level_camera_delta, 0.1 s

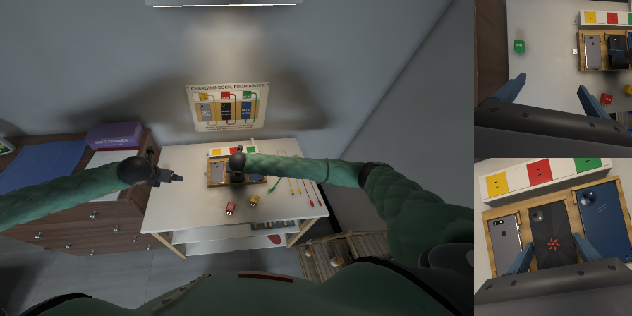R -1 752 541, -4 89 46, 100 0 9, 76. L -289 609 400, 7 88 47, 99 0 -16, 102. Base. Head -6 50. Camera 1611, 0 77 64, 100 0 0

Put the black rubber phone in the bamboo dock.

R500505500500500500490 L500500500 B500500500
